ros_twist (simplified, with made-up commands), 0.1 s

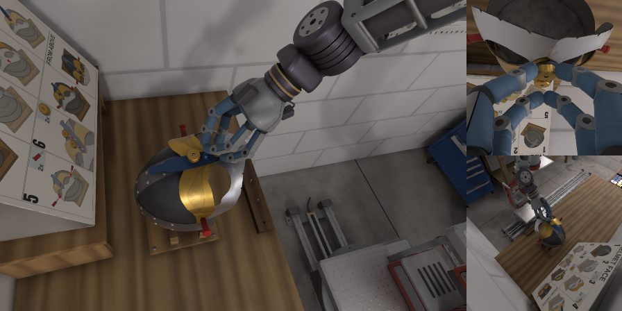R 714 -368 282, 60 8 -79, -14 99 -1, 17, tips 20 -14 145, 18 19 146, -18 5 146, -18 -7 146. Base. Camera 821 -95 702, -26 -48 -83, -95 26 15

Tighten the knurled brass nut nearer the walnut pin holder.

twist: {linear: {x: 0.000, y: 0.000, z: 0.000}, angular: {x: 0.00, y: 0.00, z: 0.00}}
gripper: {position: 0.016}
thumb: {thumb_x: 0.000, thumb_y: 0.000, thumb_z: 0.000}
index: {index_x: 0.000, index_y: 0.000, index_z: 0.000}
middle: {middle_x: 0.000, middle_y: 0.000, middle_z: 0.000}
ring: {ring_x: 0.000, ring_y: 0.000, ring_z: 0.000}
cmd_vel: {linear: {x: 0.000, y: 0.000}, angular: {z: 0.00}}
